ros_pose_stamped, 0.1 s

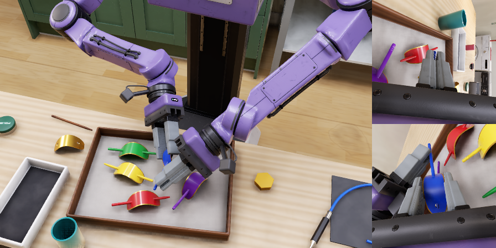R 595 94 81, 82 44 -38, -1 -64 -76, 34. L 671 114 83, 67 -57 -47, -2 -65 76, 5. Camera 1045 309 768, -60 -23 -77, -35 94 0
right_pose: {position: {x: 0.5949, y: 0.0938, z: 0.0809}, orientation: {x: -0.806, y: 0.198, z: -0.416, w: 0.373}}
right_gripper: {position: 0.0344}
left_pose: {position: {x: 0.6708, y: 0.1138, z: 0.0830}, orientation: {x: 0.844, y: 0.143, z: 0.332, w: 0.396}}
left_gripper: {position: 0.0046}

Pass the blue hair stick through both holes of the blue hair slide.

right_pose: {position: {x: 0.5949, y: 0.0937, z: 0.0810}, orientation: {x: -0.806, y: 0.198, z: -0.416, w: 0.373}}
right_gripper: {position: 0.0002}
left_pose: {position: {x: 0.6585, y: 0.1134, z: 0.0831}, orientation: {x: 0.845, y: 0.143, z: 0.332, w: 0.396}}
left_gripper: {position: 0.0000}
